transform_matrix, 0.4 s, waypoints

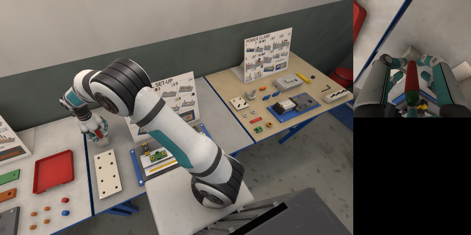R 530 376 95, -6 0 -100, -20 -98 1, 44, tips 0 -30 147, 28 -9 146, 17 24 146, -17 24 147, -28 -9 147. Base. Head -23 55. Camera 8 161 818, 52 -23 -82, -40 -92 0
matrix: 0.977 -0.204 -0.058 0.530 -0.205 -0.979 0.002 0.376 -0.057 0.010 -0.998 0.095; gripper: 0.044; thumb: 0.000 -0.030 0.147; index: 0.028 -0.009 0.146; middle: 0.017 0.024 0.146; ring: -0.017 0.024 0.147; little: -0.028 -0.009 0.147
base: 0.000 0.000 0.000
head: -0.409 0.968

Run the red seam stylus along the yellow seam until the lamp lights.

matrix: 0.977 -0.204 -0.055 0.530 -0.204 -0.979 0.005 0.376 -0.055 0.007 -0.998 0.078; gripper: 0.028; thumb: 0.000 -0.021 0.147; index: 0.021 -0.007 0.147; middle: 0.013 0.017 0.147; ring: -0.013 0.018 0.147; little: -0.020 -0.006 0.147
head: -0.406 0.963
